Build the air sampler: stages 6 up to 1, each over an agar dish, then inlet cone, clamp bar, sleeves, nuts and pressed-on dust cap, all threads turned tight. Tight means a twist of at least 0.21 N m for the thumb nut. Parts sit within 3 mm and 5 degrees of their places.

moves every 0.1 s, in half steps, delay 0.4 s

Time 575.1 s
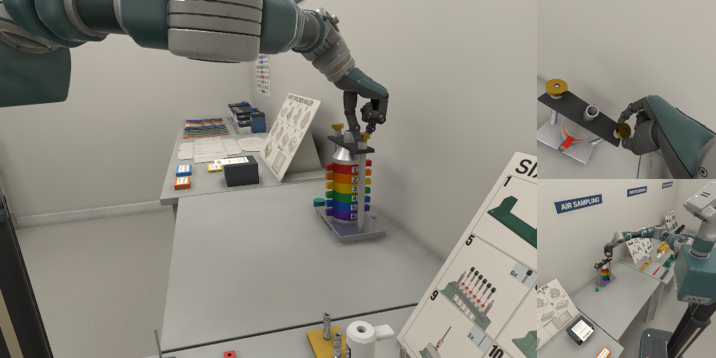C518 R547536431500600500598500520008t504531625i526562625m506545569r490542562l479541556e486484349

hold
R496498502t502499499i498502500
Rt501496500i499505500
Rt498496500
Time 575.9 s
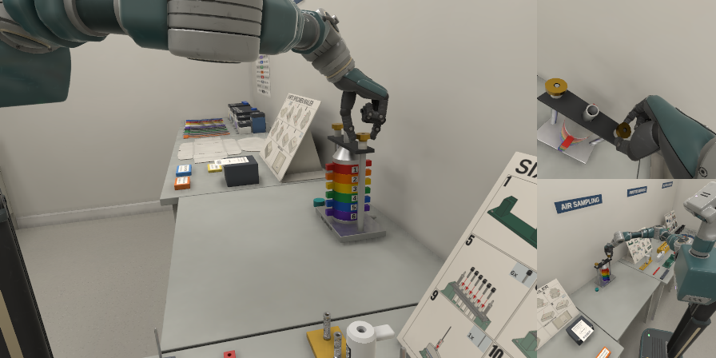C518 R546536431500600500598500520017t518525624i515569625m506545569r490542562l479541556e486484349

Rt498511500i503490499
Rt507514499i495487497
Rt511515497i492485495
Rt513510498i493489496
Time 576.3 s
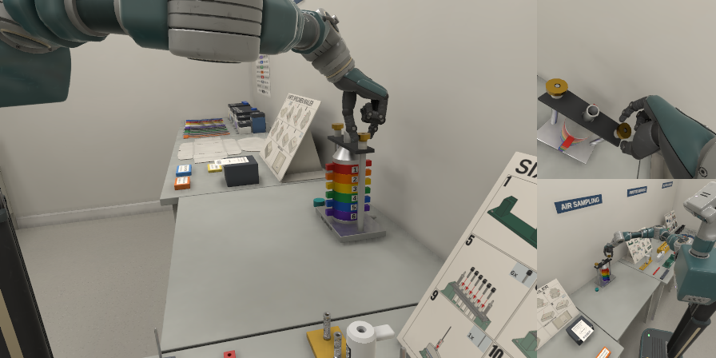C518 R546536431500600500598500520014t502527624i529566626m506545569r490542562l479541556e486484349

hold
Rt513509498i493489496
Rt513511497i493489495
Rt514512496i493489495
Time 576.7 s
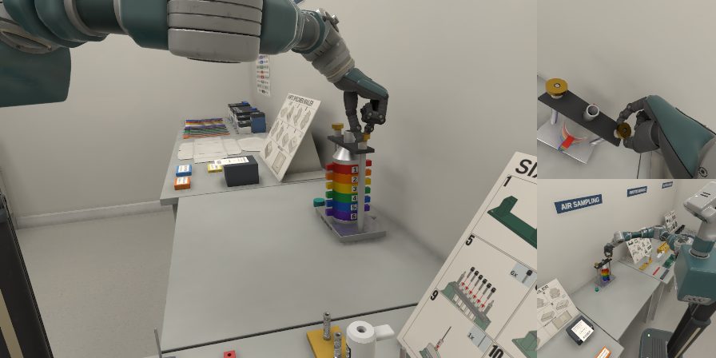C518 R546536431500600500598500520003t501534624i530560625m506545569r490542562l479541556e486484349

Rt514513495i493488494
Rt513515495i493487495
Rt512516495
hold
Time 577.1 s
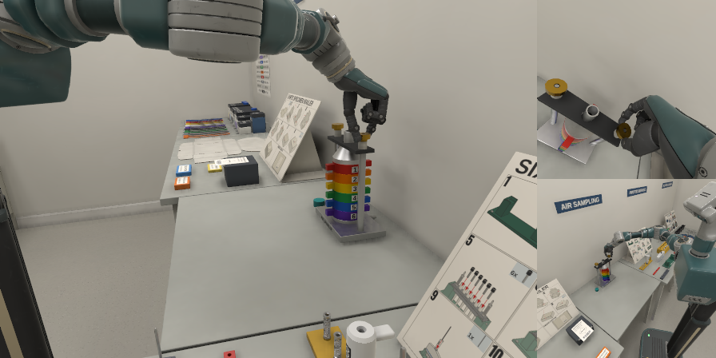C518 R547536431500600500598500520009t506530624i526563625m506545569r490542562l479541556e486484349

Rt504499499i498501500
Rt502496499i498504500
R496498502i499504500
Rt495497500i503503500
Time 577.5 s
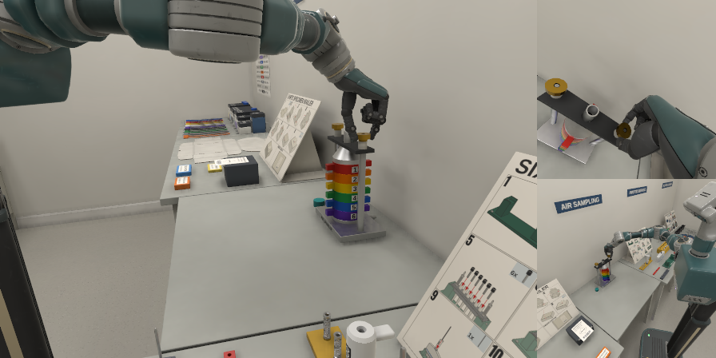C518 R547536431500600500598500520013t515528624i516566625m506545569r490542562l479541556e486484349

Rt488500500i511500500
Rt482505500i515495500
Rt484508500i515492500
Rt493510500i507491499
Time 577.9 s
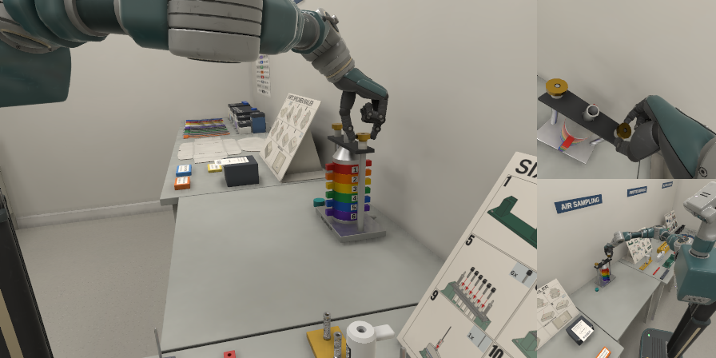C518 R546536431500600500598500520018t518524624i515570625m506545569r490542562l479541556e486484349

Rt504513500i498488498
Rt511515499i492485496
Rt513510499
Rt513509498i493489496
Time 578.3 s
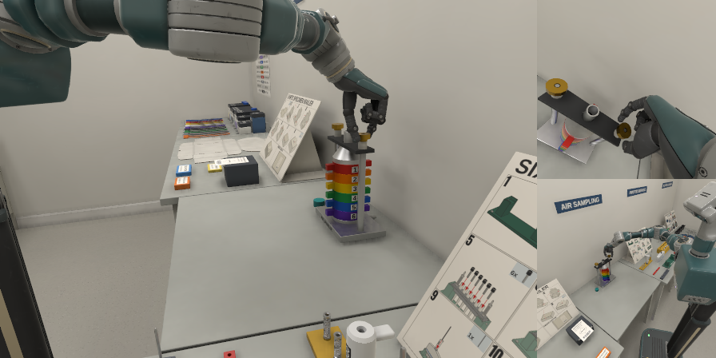C518 R546536431500600500598500520011t499529624i532565625m506545569r490542562l479541556e486484349

Rt514509498i493489496
Rt513511497i492489495
Rt513512497i492489495
Rt513513496i492488495
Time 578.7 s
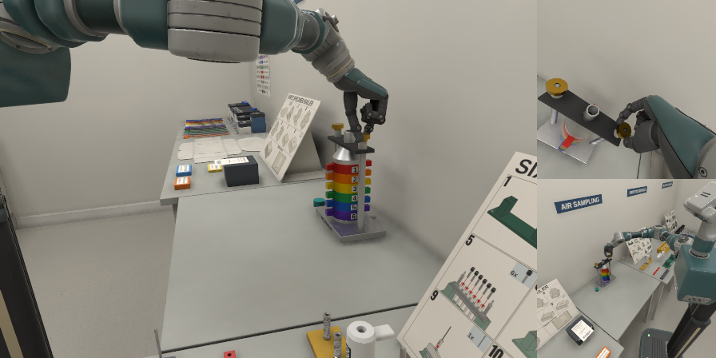C518 R546536431500600500598500520004t502533624i530560625m506545569r490542562l479541556e486484349

Rt513514495i493487495
Rt512516495i495486495
Rt510517494
Rt504500499i498501500
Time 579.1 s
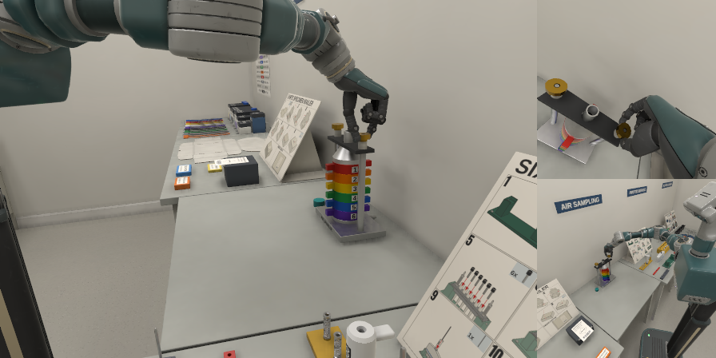C518 R547536431500600500598500520010t507529625i524564625m506545569r490542562l479541556e486484349

Rt502497499i499503500
Rt501495500i499505500
Rt498496500i501503500
Rt490499500i507501500
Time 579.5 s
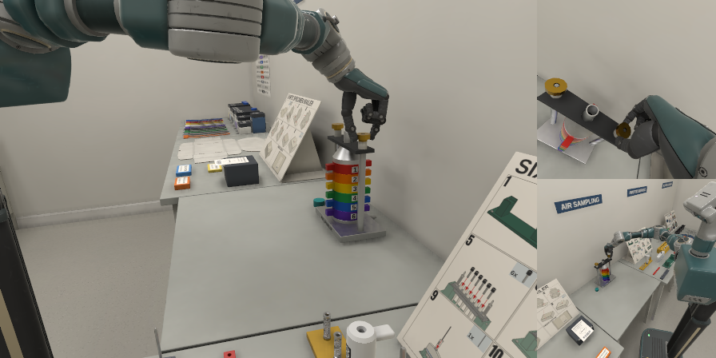C518 R547536430500600500598500520012t517528624i516566625m506545569r490542562l479541556e486484349

Rt484503500i514496500
Rt483507500i516493500
Rt489509500i510492499
Rt499512499i501490498
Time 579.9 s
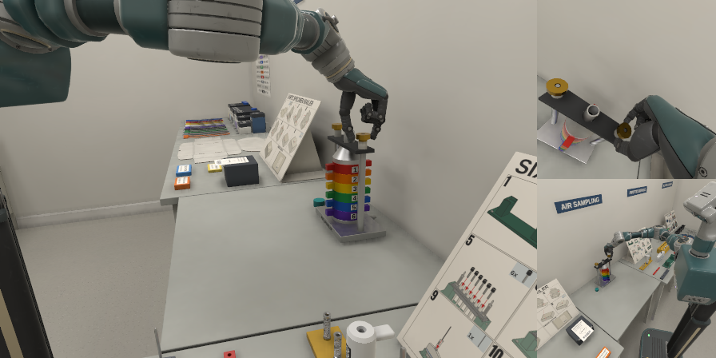C518 R546536431500600500598500520019t517523624i516571625m506545569r490542562l479541556e486484349

Rt508515498i493486496
Rt512515498i492485496
Rt513510499i493489497
hold
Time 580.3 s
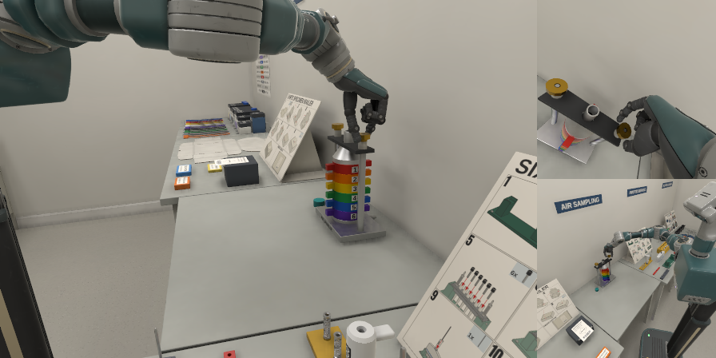C518 R546536431500600500598500520009t499530624i532563625m506545569r490542562l479541556e486484349

Rt513510497i493489495
Rt514511497i493488495
Rt514512496i492488495
Rt514513495i493487495
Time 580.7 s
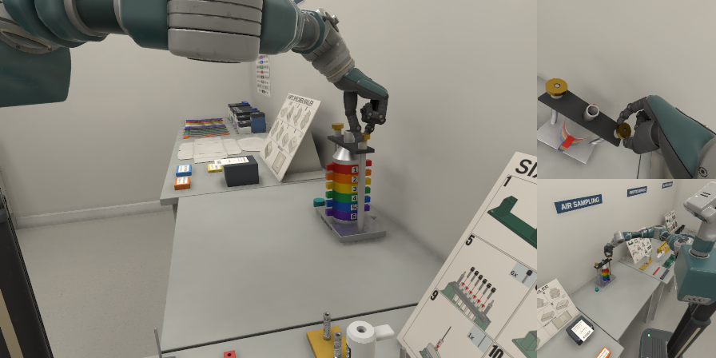C518 R546536431500600500598500520005t502533624i529561625m506545569r490542562l479541556e486484349

Rt514515495i494486495
Ri496485495
hold
Rt504499500i498502500
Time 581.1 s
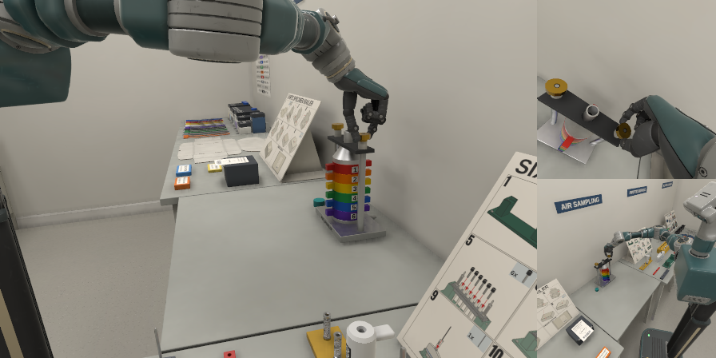C518 R547536431500600500598500520011t508529625i523564626m506545569r490542562l479541556e486484349

Rt502496499i499504500
Rt500496499
Rt494498499i505502499
Rt487501500i512498500
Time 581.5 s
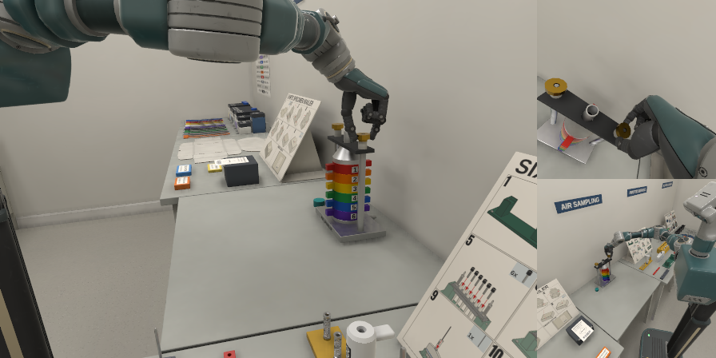C518 R547536431500600500598500520013t516527625i515566625m506545569r490542562l479541556e486484349

Rt482506500i516495500
Rt486508500i513492500
Rt495510500i505491499
Rt506513499i497487497
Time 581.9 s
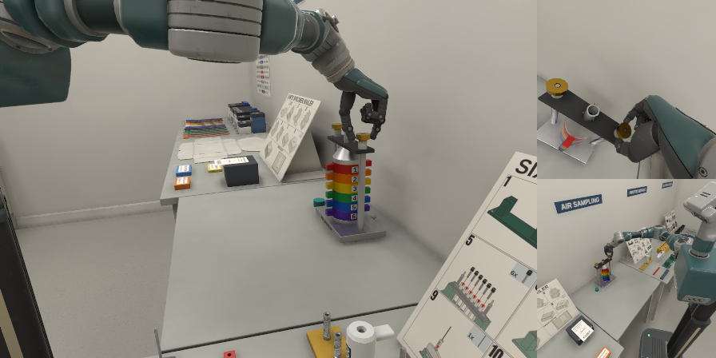C518 R546536431500600500598500520019t514524624i517570625m506545569r490542562l479541556e486484349

Rt511515498i492485496
Rt513510499i493489496
hold
Rt513509498i493490496
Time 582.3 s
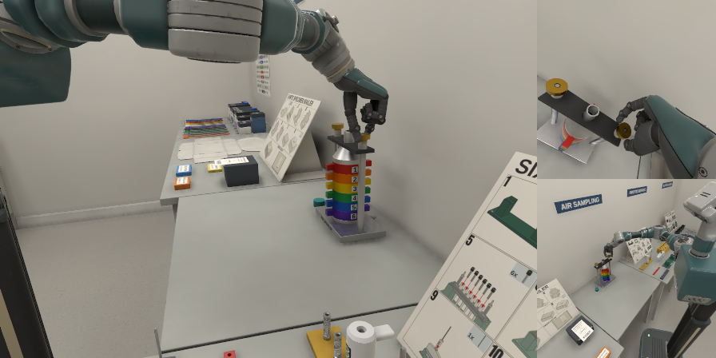C518 R546536431500600500598500520008t499531624i532563625m506545569r490542562l479541556e486484349

Rt513510497i493489495
Rt514511496i492489495
Rt513513496i492488495
Rt513514495i493487495
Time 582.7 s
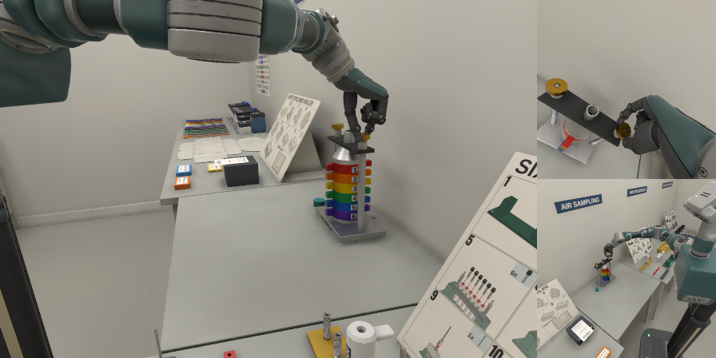C518 R547536431500600500598500520005t503533624i529561625m506545569r490542562l479541556e486484349

Rt511516495i495486495
Rt509517495
Rt504500499i498501500
Rt502497499i498504500
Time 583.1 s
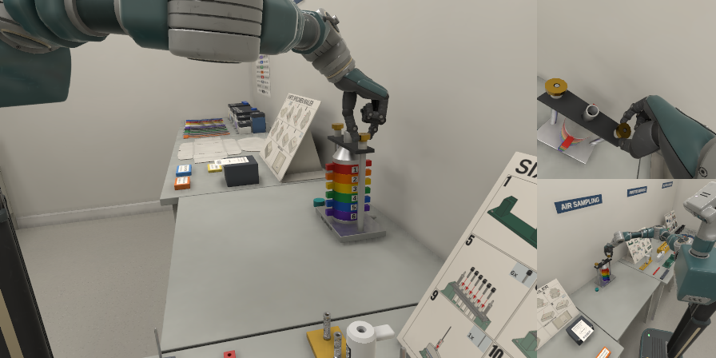C518 R547536431500600500598500520011t510528625i521565625m506545569r490542562l479541556e486484349

Rt501495499i499505500
Rt497496500i502503500
R497500500t489499500i509500500
Rt483504500i515496500
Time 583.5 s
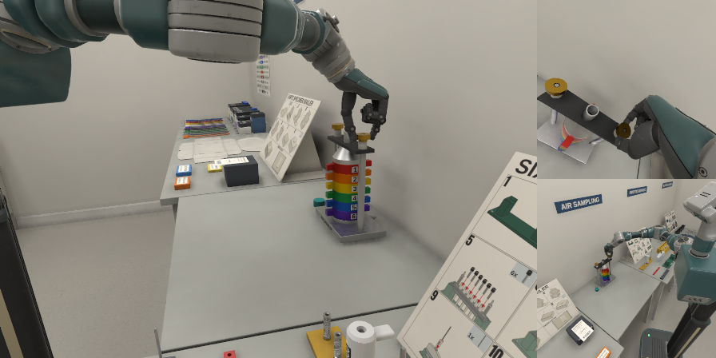C518 R547536431500600500598500520014t517527624i515567625m506545569r490542562l479541556e486484349

Rt483508500i515493500
Rt491509500i509491499
Rt502512499i500488498
Rt510515498i493485496
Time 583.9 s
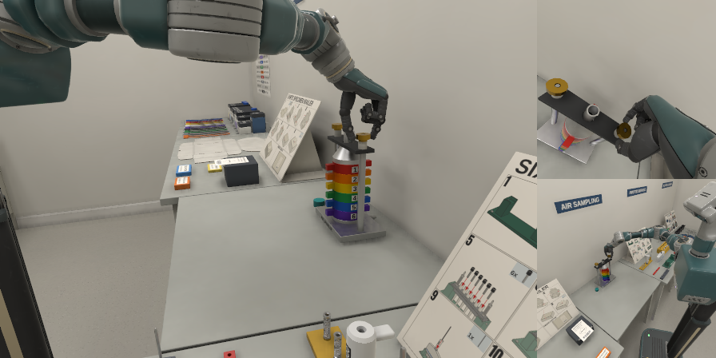C518 R546536431500600500598500520019t511523624i520570625m506545569r490542562l479541556e486484349

Rt512515498i492486496
Rt513510499i493489496
Ri493489496
Rt514510498i493490496
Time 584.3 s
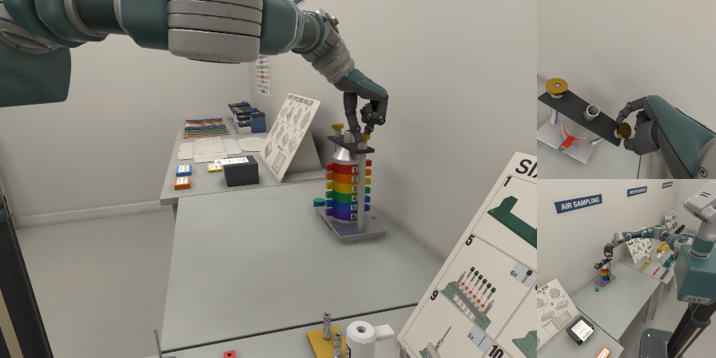C518 R546536431500600500598500520004t500533624i531560624m506545569r490542562l479541556e486484349

Rt513511496i492489495
Rt514512496i492488495
Rt513514495
Rt512515495i494486495
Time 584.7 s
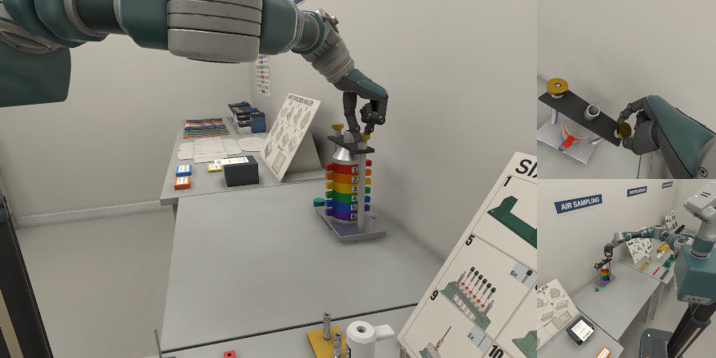C518 R546536431500600500598500520006t503532625i529561625m506545569r490542562l479541556e486484349

Rt511517495
Ri497485495
Rt503498500i497502500
Rt502496500i498505500
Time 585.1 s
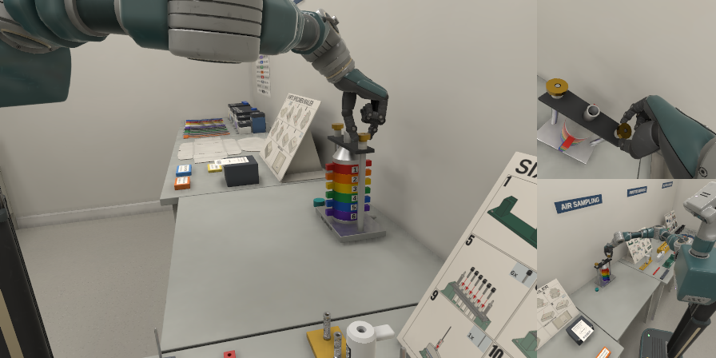C518 R547536431500600500598500520012t510528624i522565625m506545569r490542562l479541556e486484349

Rt500496500i500504500
Rt494498500i507502500
Rt487502500i513497500
Rt484507500i515494500
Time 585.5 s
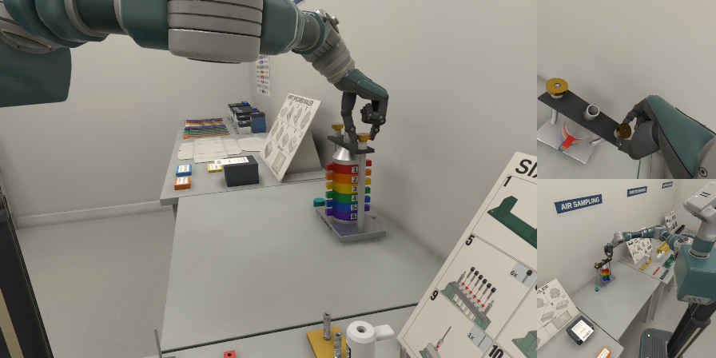C518 R546536431500600500598500521015t514526624i516567625m506545569r490542562l479541556e486484349

Rt489509499i510492499
Rt498511499i502490498
Rt508513499i495487497
Rt511515498i492485496
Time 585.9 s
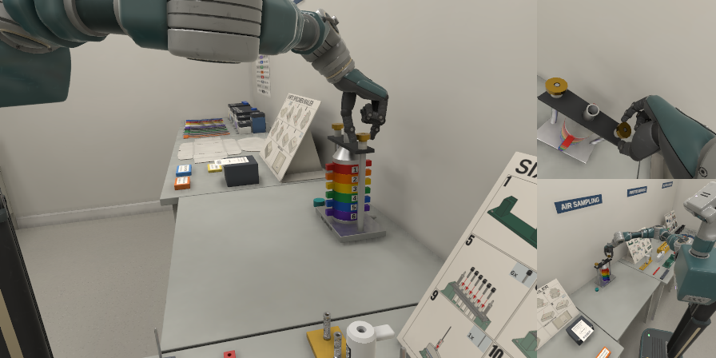C518 R546536431500600500598500520017t506524625i525569626m506545569r490542562l479541556e486484349

Rt513509499i494489497
Ri494489497
hold
Ri494489496
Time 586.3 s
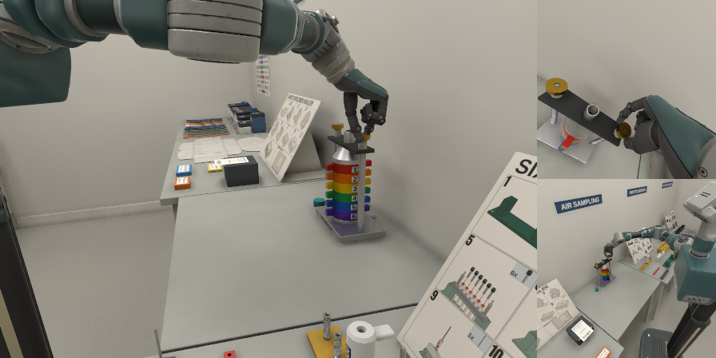C518 R546536431500600500598500520003t501534624i530560624m506545569r490542562l479541556e486484349

Rt512510498
Ri494489495
Rt513510498
Ri494489495
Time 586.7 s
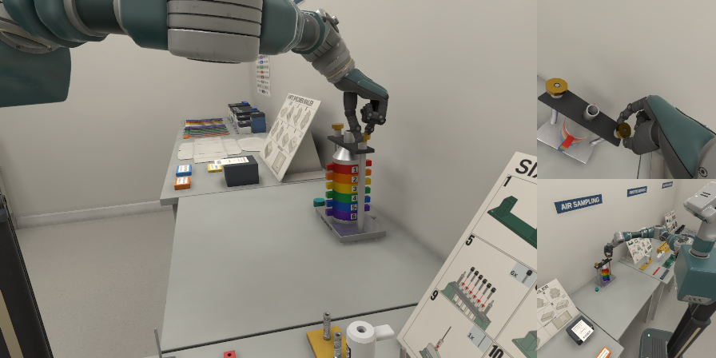C518 R546536431500600500598500521004t502533624i529560625m506545569r490542562l479541556e486484349

hold
Rt509511498
Rt505503499i499497498
Rt501496500i502504500
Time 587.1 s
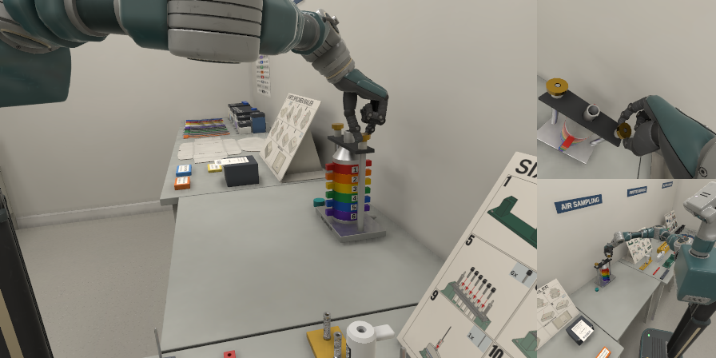C518 R546536431500600500598500521005t502533624i527561625m506545569r490542562l479541556e486484349

Rt501494500i502505500
Rt504493501i498506501
Rt508494500i493505500
Rt511496500i489504500
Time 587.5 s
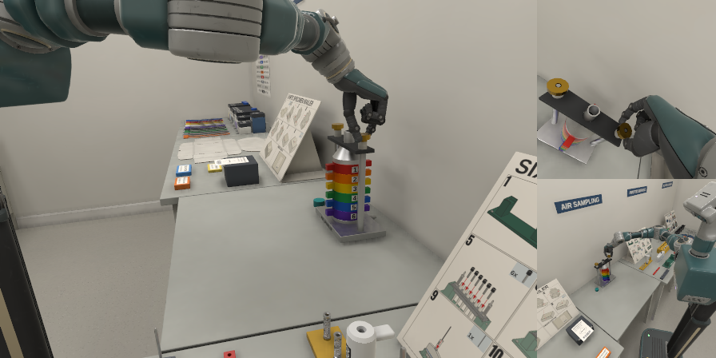C518 R546536431500600500598500521007t502532623i526563624m506545569r490542562l479541556e486484349

Rt501500500i499500500
Rt500500501i500500501m500500501
Rt503499501i496500501m500499504r500499503l500500502
Ri494501500m500499504r500498504
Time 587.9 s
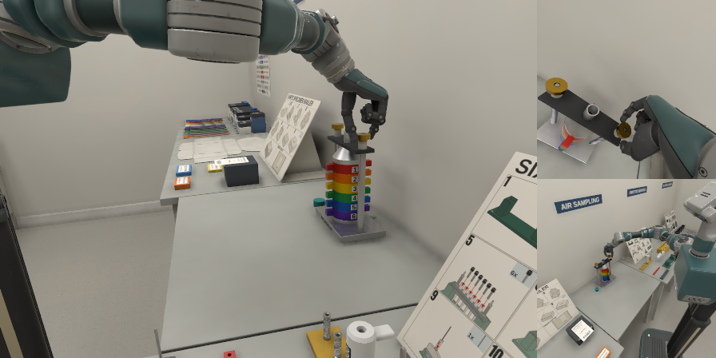C518 R546536431500600500598500520017t508525624i523569625m506545569r490542562l479541556e486484349

Rt505505500i495500500m500499504l500499503
R499496502t502506500i498494500
R499494502t501506500i499495500
Rt501500500i500493500
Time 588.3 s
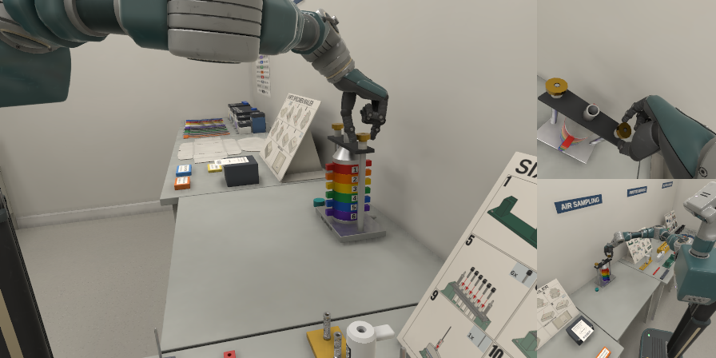C518 R546536431500600500598500520019t512524625i518571626m506544572r490541564l479540557e486484349

Rt501507498i501494498m500500499r500500499
Rt502515496i502487496m500500497r500500497l501500498
Rt502522494i503482494
Rt502515496i502485496m500500501r500500501l500500501
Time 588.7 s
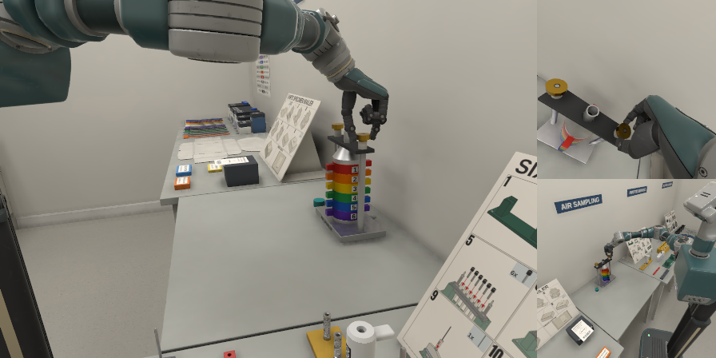C518 R547536431500600500598500520015t515526625i515567626m506543574r490540566l478539559e486484350

Rt500499500i500501500m500500504r500500504l500500503
Rt500494500i500505500m500501505r500500505l500500504
Rt495495500i505504500m500501504r500500504l500500503
Rt488499500i511500500m500501503r500501503l500500503
Rt484505500i515495500m500501503
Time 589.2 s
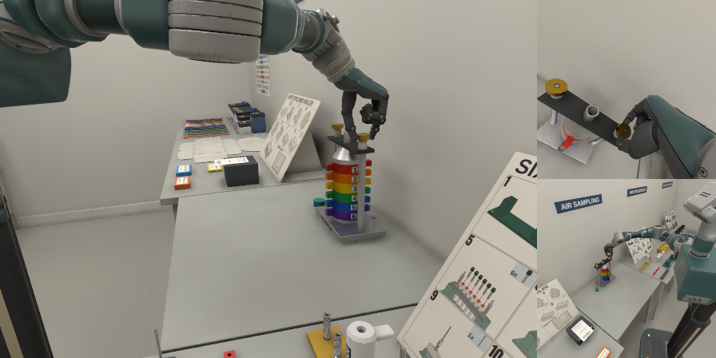C518 R547536431500600500598500520012t514527625i516566626m506543573r490540565l479539559e486484350

Rt485508500i513492500r500501502
Rt495511500i506491500l500500501
Rt506514500i497487498m500500501r500500502
Rt514518499i491483495m500500501
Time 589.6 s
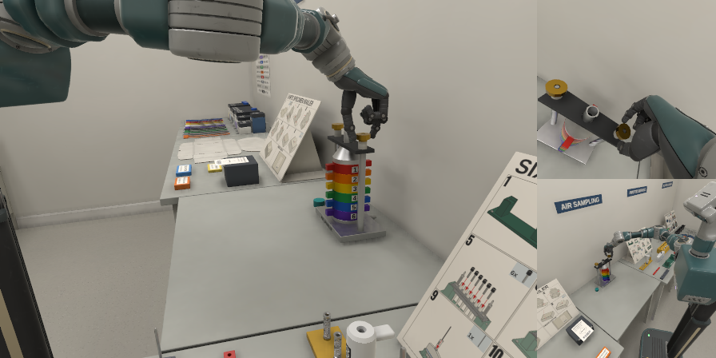C518 R547535431500600500598500520019t507523625i523569626m506544578r490540570l479539563e486484350

Rt516511500i491487496l500501501
Rt515510499m500500501
Ri492488495
Rt516511497r500500501
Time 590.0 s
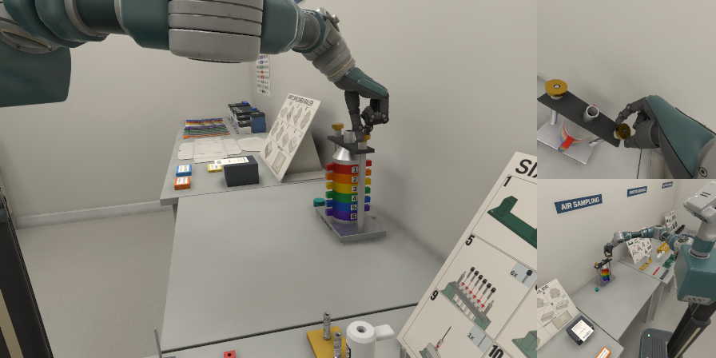C518 R547535431500600500598500520003t499534625i531558625m506545580r490541572l478539564e486484350

Rt517512497i493487494
Rt518513496i493487494m500501501
Rt518514495i492487494
Rt518515495l500500501
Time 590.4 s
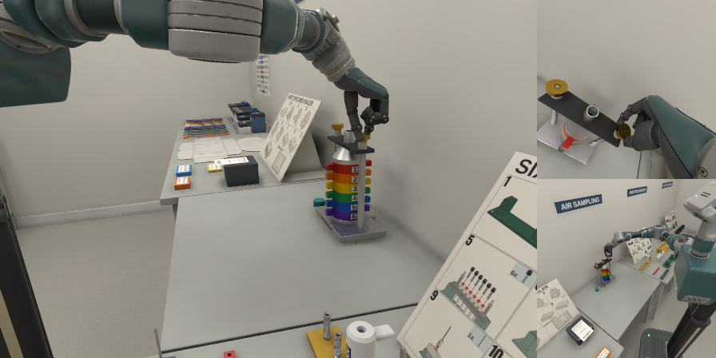C518 R547535431500600500598500521004t501533625i528559626m506545581r490540573l478540565e486484350

Ri495484494
Rt512497501i495503500
Rt511495501i496505500
Rt510494501i497506500
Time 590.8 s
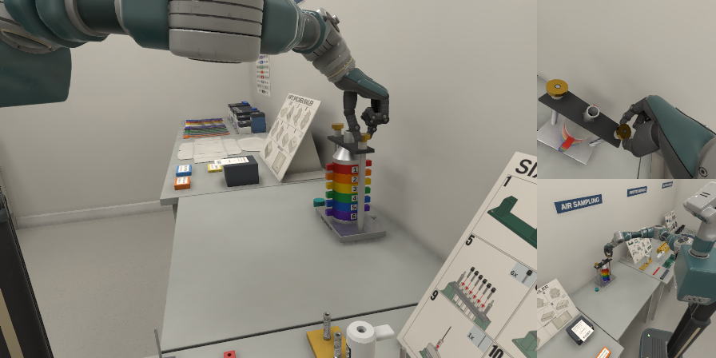C518 R547536431500600500598500521009t504530624i521563626m506546582r490540574l478540565e486484349

Rt501496500i501504500
Rt491498500i508501500
Rt484504500i515496500
Rt483508500i517492500
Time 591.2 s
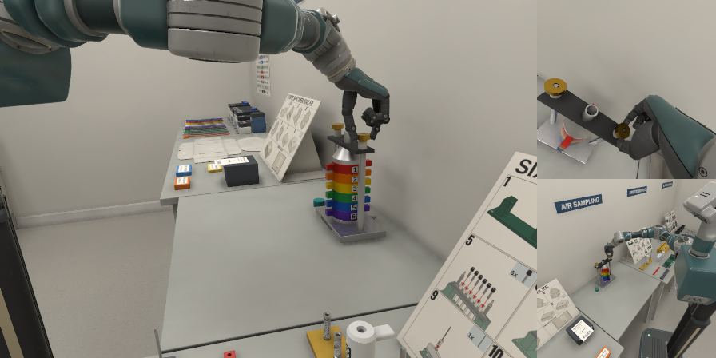C518 R547535430500600500598500521017t514525625i515568626m506546582r490540574l478540566e486484349

Rt490510500i511491500
Rt501513499i501488498
Rt511517499i492484496
Rt514517498i490483494
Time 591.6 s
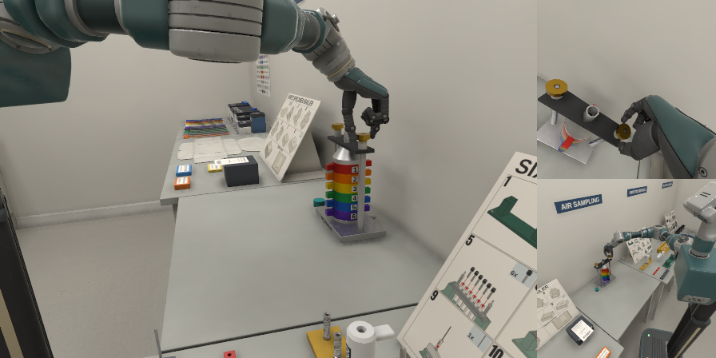C518 R547536431500600500598500520019t504524625i526568626m506546582r490540574l478540566e486484350

Rt515510500i492488496
Rt515510499
Rt516511498i492488495
Rt516512496i492488494
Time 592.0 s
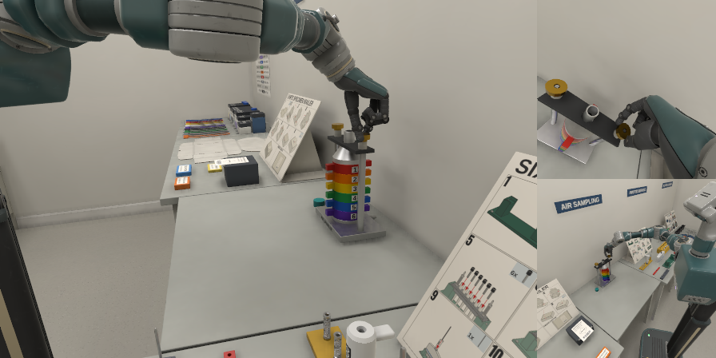C518 R547536431500600500598500520003t499534625i531558625m506546582r490540574l478540566e486484350

Rt516514496i492487494
Rt516515495i493487494
Ri494486494
Rt515518494i495485494
